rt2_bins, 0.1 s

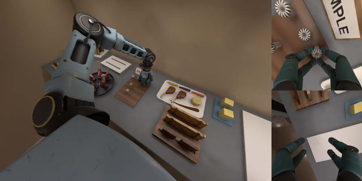R 385 -295 218, 0 1 -100, 99 -14 0, 59, tips 19 -38 131, 19 38 131, -19 37 131, -19 -37 131. L 508 305 26, 0 0 -100, 92 -38 0, 13, tips 19 14 131, 19 -15 131, -19 -8 131, -19 8 131. Base. Head 41 52. Camera 110 50 529, 46 41 -79, 66 -75 0

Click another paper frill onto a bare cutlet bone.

0 128 128 128 128 128 128 119 128 128 128 128 128 128 128 128 128 128 128 128 128 128 131 128 128 128 255 128 126 127 128 131 127 128 127 127 128 128 127 128 128 128 128 128
